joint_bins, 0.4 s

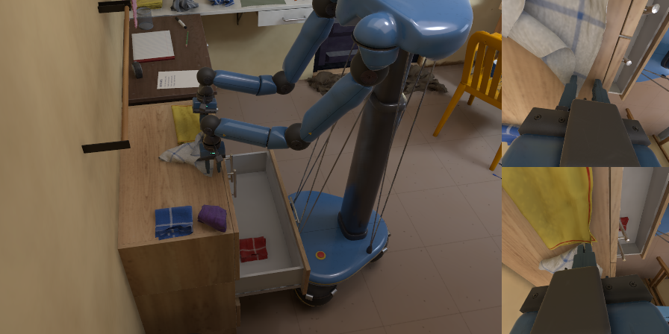R joints 0 18 90 10 -100 93, 570 -179 866, 13 17 -98, -99 2 -13, 2. L joints -22 25 70 0 -95 -68, 554 27 815, 1 0 -100, -100 0 -1, 32. Torso joints 691. Base. Camera 643 1333 2124, -13 -70 -71, -98 17 1

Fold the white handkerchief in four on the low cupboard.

128 129 127 128 128 128 13 129 129 123 129 130 127 86 128 128 128 128
